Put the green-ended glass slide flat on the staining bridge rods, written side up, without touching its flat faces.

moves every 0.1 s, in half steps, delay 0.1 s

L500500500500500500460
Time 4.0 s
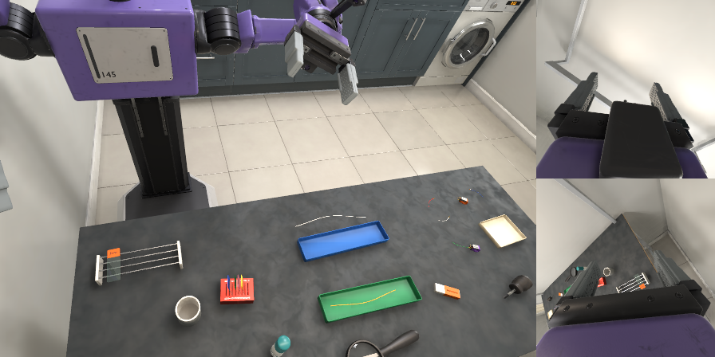C550 R411600305525573436408538508094e345539402 L529565350497507400593538500094e553602475

L493512491502502496460
L485532479506506491463
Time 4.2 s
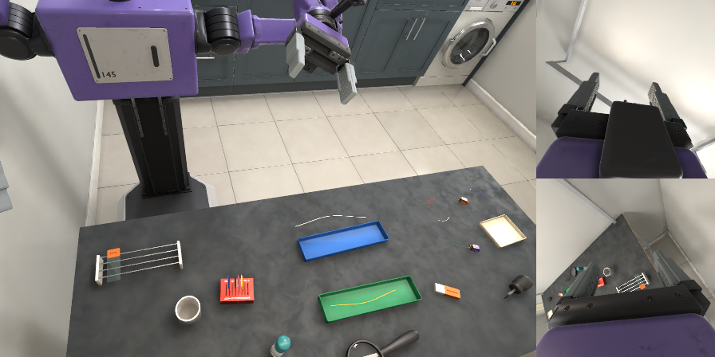C550 R411600305525573436408538508094e345539402 L529565350497507400593538500073e553602475

L472560458510512485500
L460588440516518476500
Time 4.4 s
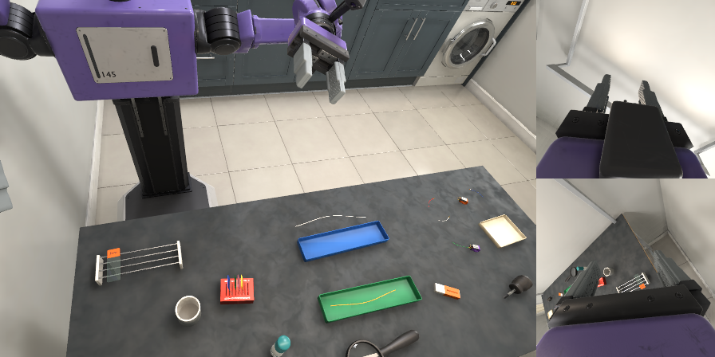C550 R411600305525573436408538508094e345539402 L528567348495508400593535499052e553601475

L450608428520524472500
L446618422522528468500
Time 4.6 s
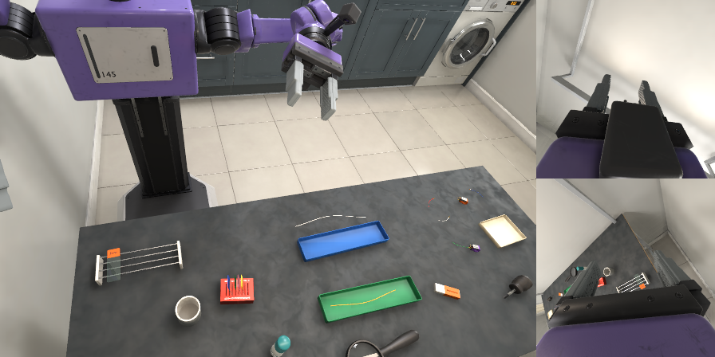C550 R411600305525573436408538508094e345539402 L524574344491513401595529495052e553599473

L445620424522530468500
L446620426520532467500
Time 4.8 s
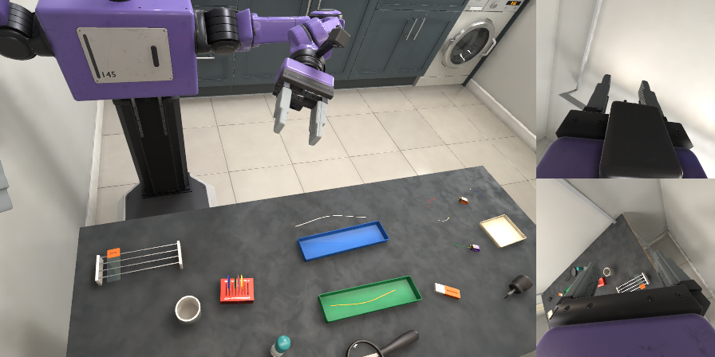C550 R411600305525573436408538508094e345539402 L520584337485520403597522490052e553596469

L447618429518534466500
L450614432518534466500
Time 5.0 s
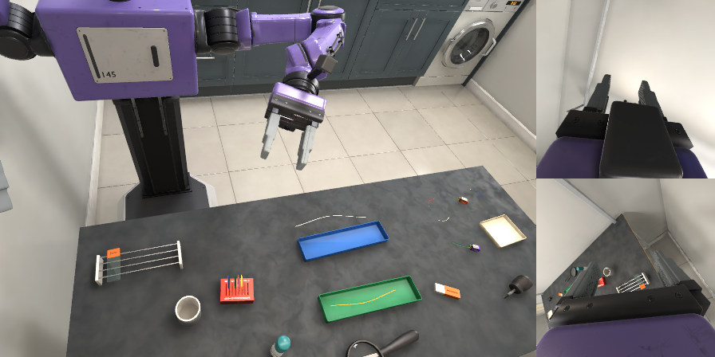C550 R411600305525573436408538508094e345539402 L516593331479527406597514482052e553592463

L453610435518536466500
L458606440517536468500
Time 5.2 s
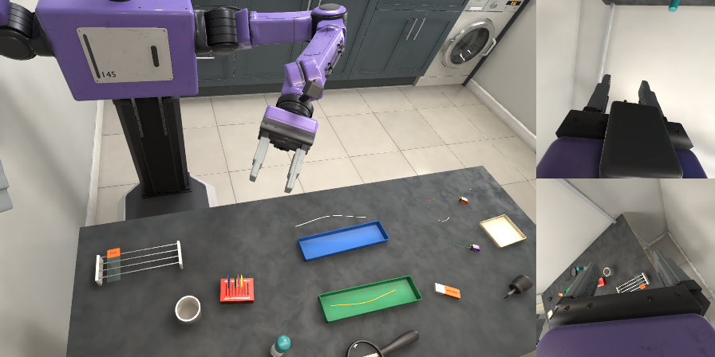C550 R411600305525573436408538508094e345539402 L512602326473534410596506473052e552589457

L460602445515540469500
L463596448514540471500
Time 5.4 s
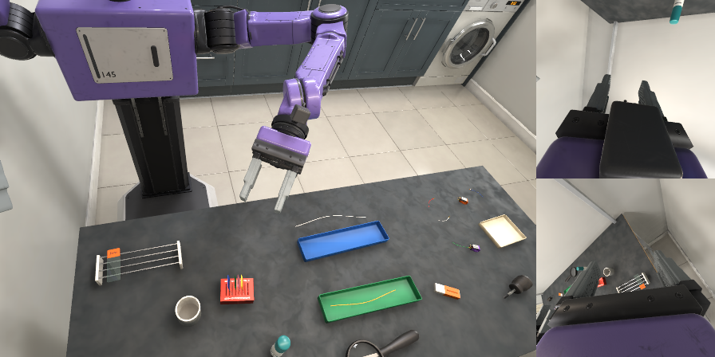C550 R411600305525573436408538508094e345539402 L508610321468541415593499464052e551587450

L465592453511542472500
L467588459511542472500
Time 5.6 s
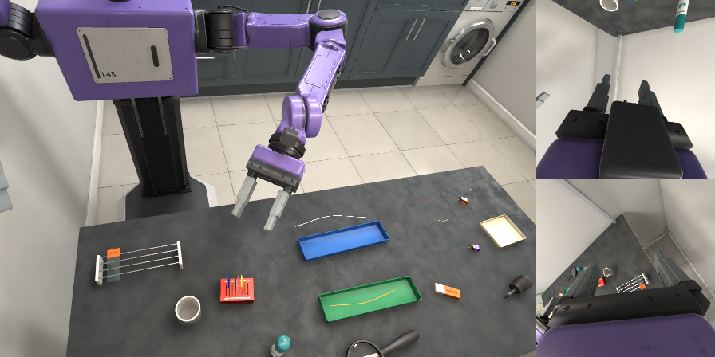C550 R411600305525573436408538508094e345539402 L506618317462547420588493454052e550587443

L469584464511544474500
L472580467511544474500
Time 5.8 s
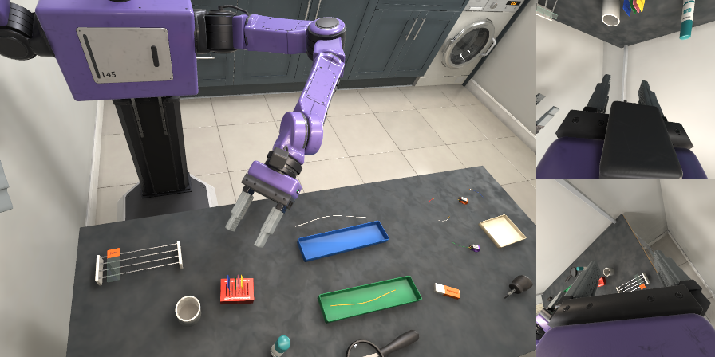C550 R411600305525573436408538508094e345539402 L503625314457553427582488444052e548589436

L476576473510546476500
L479572476509546478500
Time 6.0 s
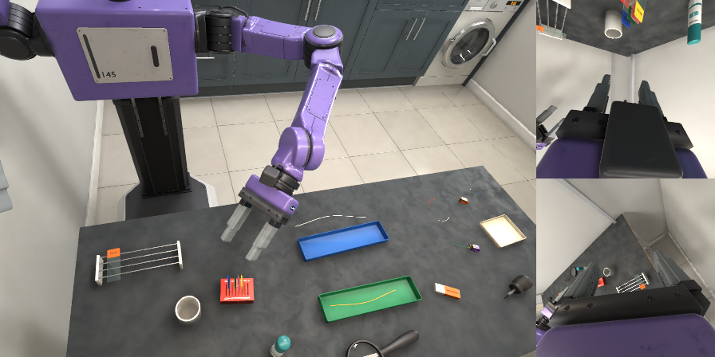C550 R411600305525573436408538508094e345539402 L501632311452558434573485434052e546592430

L484566481508546480500
L485562483506548481500
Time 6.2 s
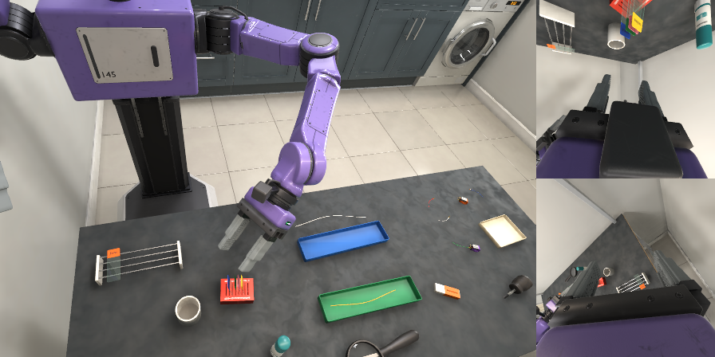C550 R411600305525573436408538508094e345539402 L499637309448563442563483424052e543594425

L490558487505548483500
L492554493504550484500
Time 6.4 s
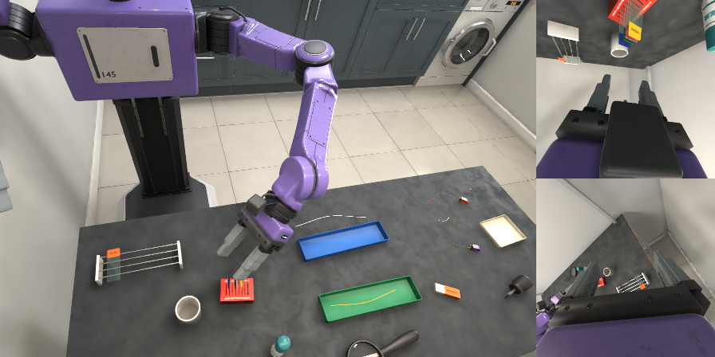C550 R411600305525573436408538508094e345539402 L498642308444567450552481417052e540596419

L495546496505544487500
L496536498505538489500
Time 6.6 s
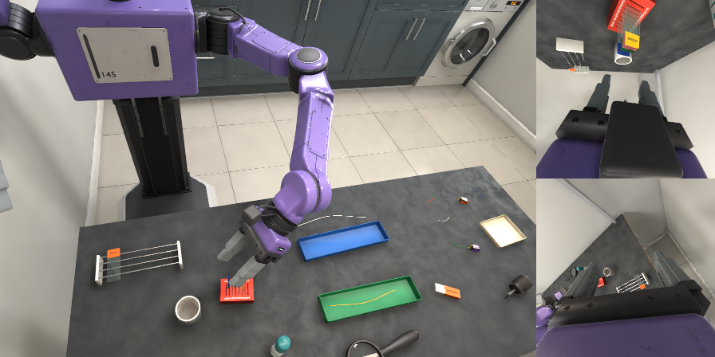C550 R411600305525573436408538508094e345539402 L498647307441570459539480410052e536599414

L498528499503528493500
L501524503502518494500
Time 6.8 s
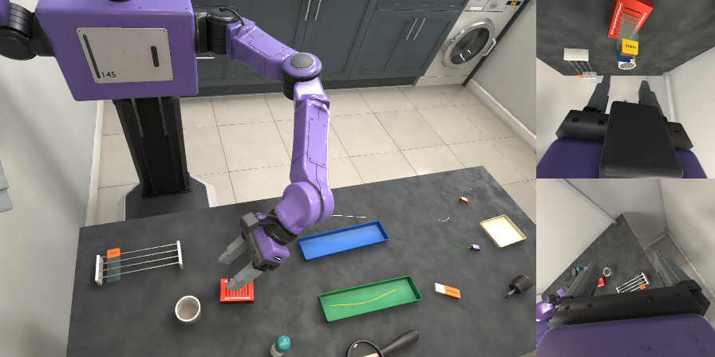C550 R411600305525573436408538508094e345539402 L497649307439572466529481406052e532600410

L502518501501510498500
hold
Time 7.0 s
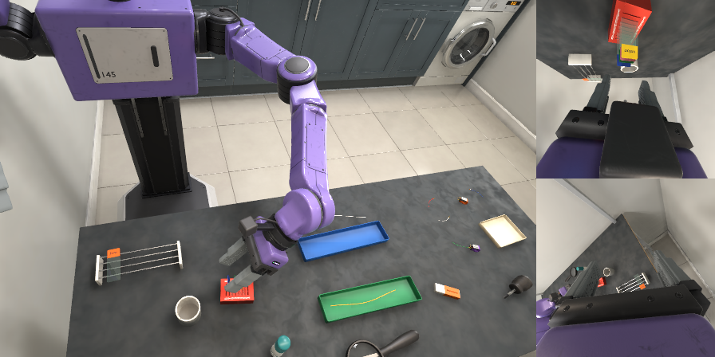C550 R411600305525573436408538508094e345539402 L497651307438573470524481405052e530601407

L502506501
hold
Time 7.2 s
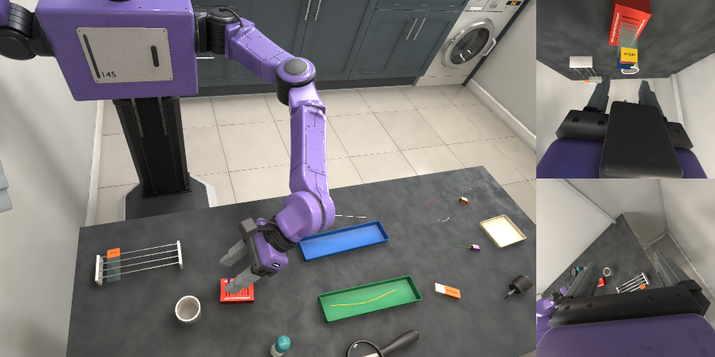C550 R411600305525573436408538508094e345539402 L498652307438573471523481405052e529602407

hold
hold
L502512501
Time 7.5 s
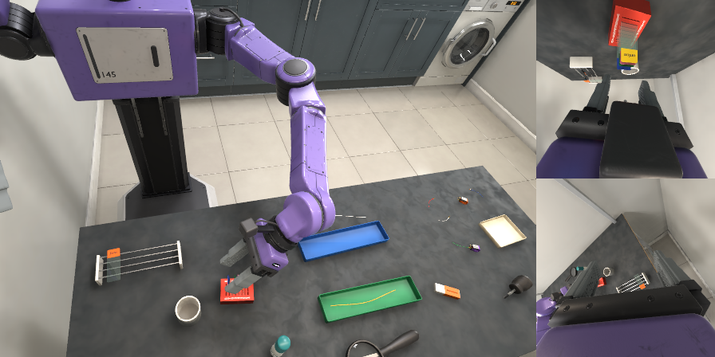C550 R411600305525573436408538508094e345539402 L498652307438573470523481405052e529602407

L504524500501500498486
L506532500
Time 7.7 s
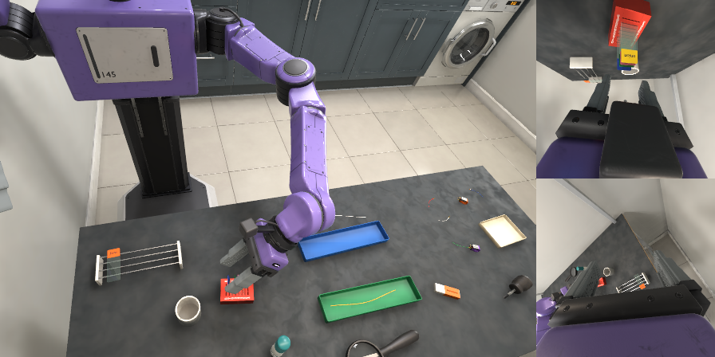C550 R411600305525573436408538508094e345539402 L498653307438573470523481405052e529602407

L504532500
L504524500
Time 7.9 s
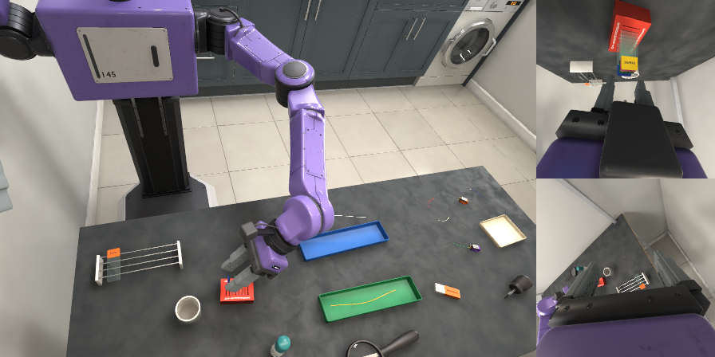C550 R411600305525573436408538508094e345539402 L498656307438573471523481404038e529603406

L502518501
hold
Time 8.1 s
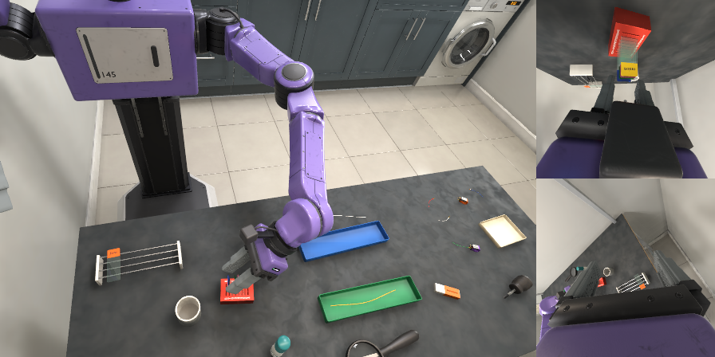C550 R411600305525573436408538508094e345539402 L499658307439573471523481404038e529604406

hold
hold
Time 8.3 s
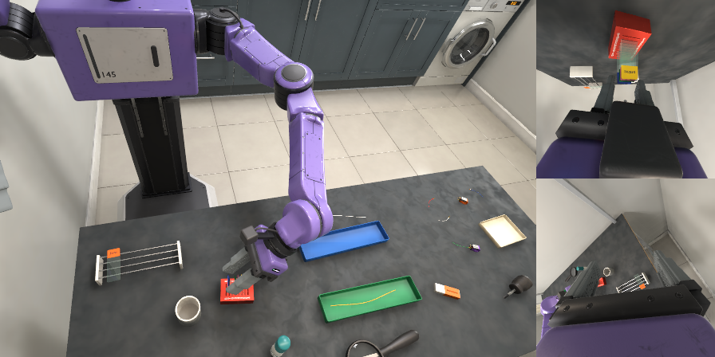C550 R411600305525573436408538508094e345539402 L499659307439573471523481404038e528605406

L500500500500500500484
hold
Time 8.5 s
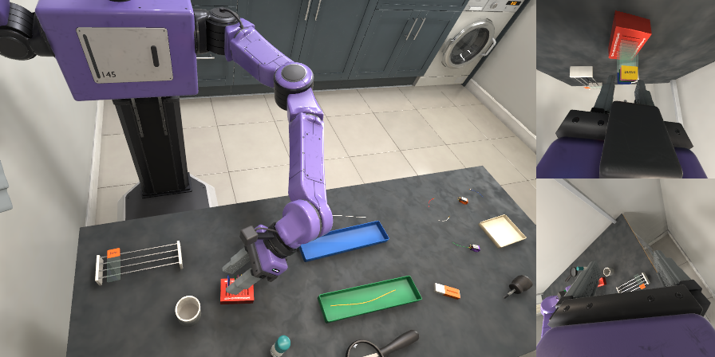C550 R411600305525573436408538508094e345539402 L499659307439573471523481405033e528605406

hold
hold
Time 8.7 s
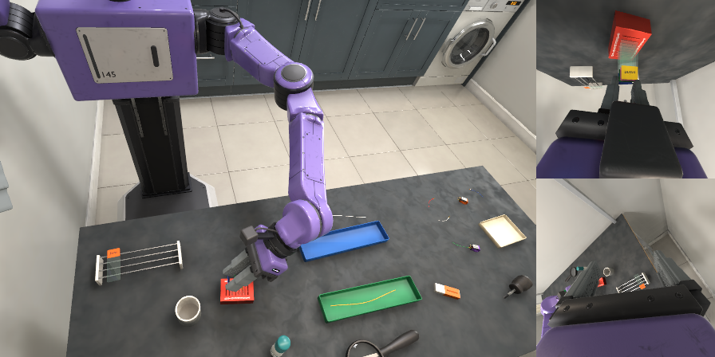C550 R411600305525573436408538508094e345539402 L499659307438573471523481404025e528605406

L500500500500500500497
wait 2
L500492500
L497482501
L494466500
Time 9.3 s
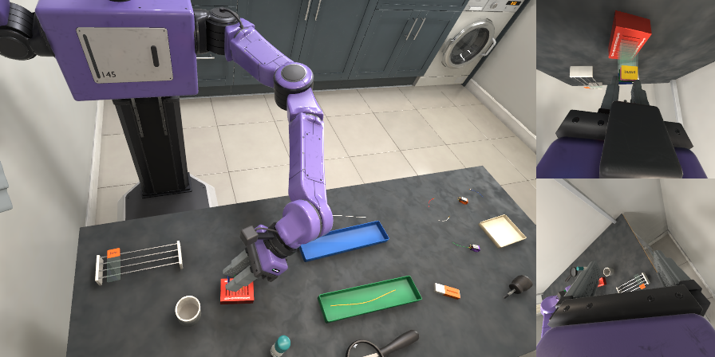C550 R411600305525573436408538508094e345539402 L499659307438573471523481404025e528605406

L488452502498500499500
L485438505496502498500
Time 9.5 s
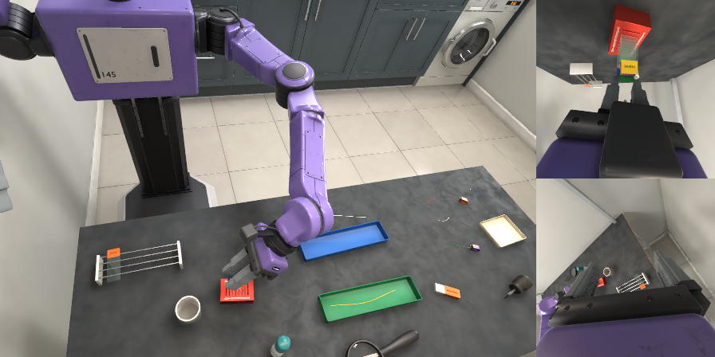C550 R411600305525573436408538508094e345539402 L498656307438573471523481405025e529604406

L480428511493504495500
L476428516485510490500
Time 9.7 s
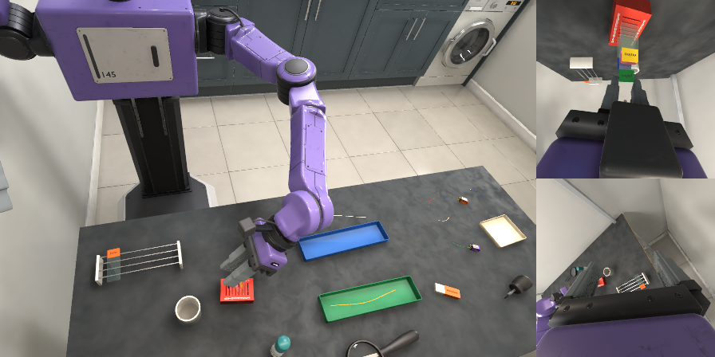C550 R411600305525573436408538508094e345539402 L497651307439573470522480405025e529602407

L473432519477518482500
L469438524470522477500
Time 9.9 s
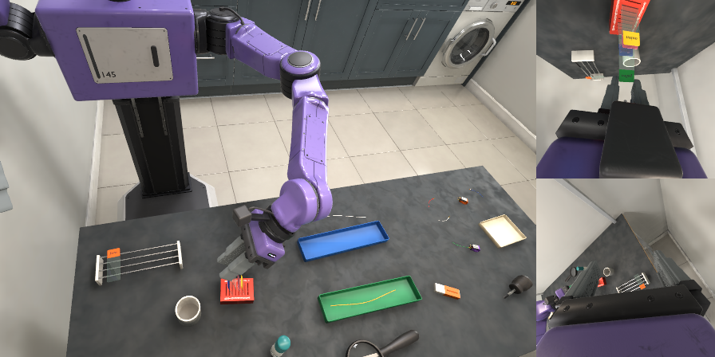C550 R411600305525573436408538508094e345539402 L495645309440574469519475405025e531598409

L463442526467524474500
L457446530467526474500
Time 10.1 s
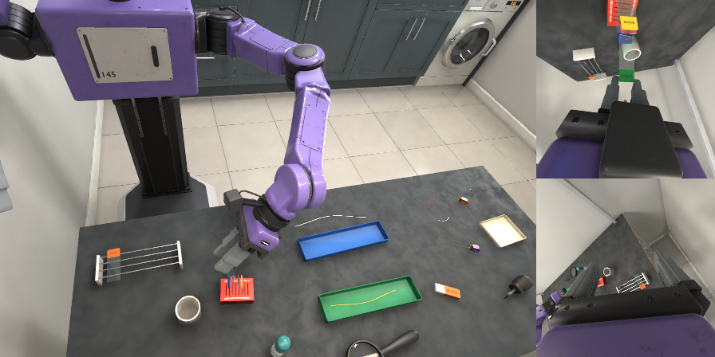C550 R411600305525573436408538508094e345539402 L493640310443575466511467406025e533595411

L453450531468526472500
L448456533470526473500
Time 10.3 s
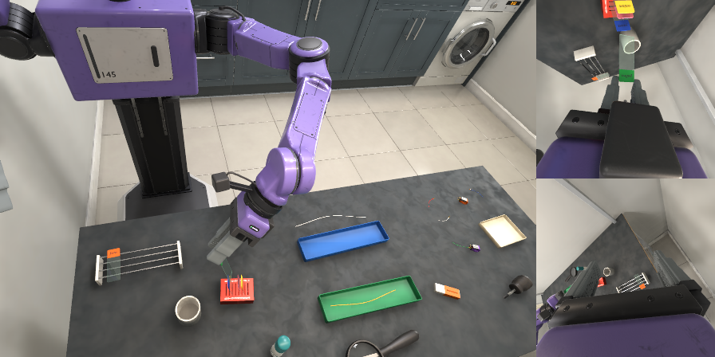C550 R411600305525573436408538508094e345539402 L489636313446576463502458409025e536592415

L441462534471526471500
L437470537471526471500
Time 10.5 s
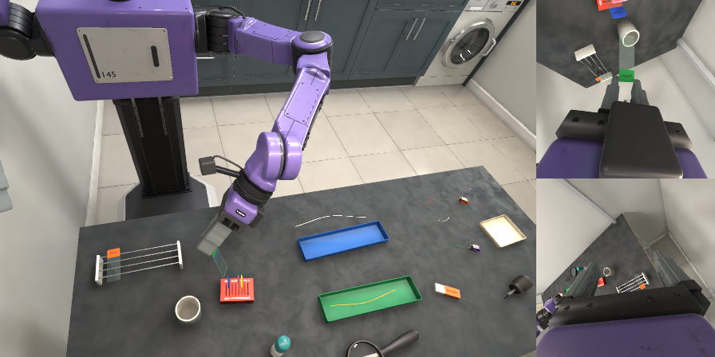C550 R411600305525573436408538508094e345539402 L485633315450577460493450413025e537590417

L433478537472526469500
L433488537473526470500e497462514
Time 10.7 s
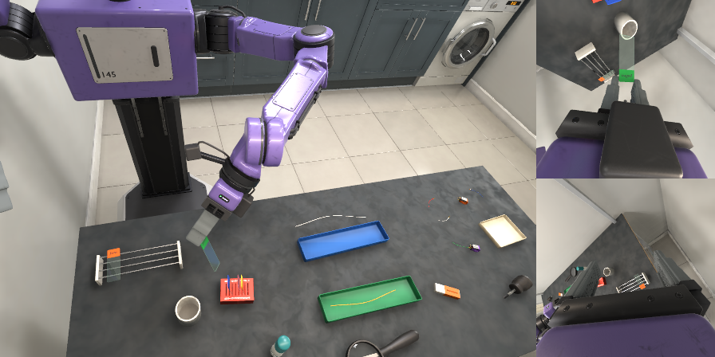C550 R411600305525573436408538508094e345539402 L480630318453577458482445419025e538587419

L431496537474526468500
L432508535476528469500
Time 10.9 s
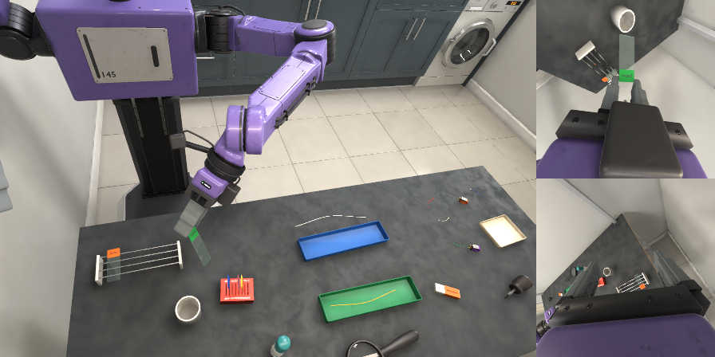C550 R411600305525573436408538508094e345540402 L475629321457578455472441425025e538584420

L432518535477528467500
L433528533477528467500
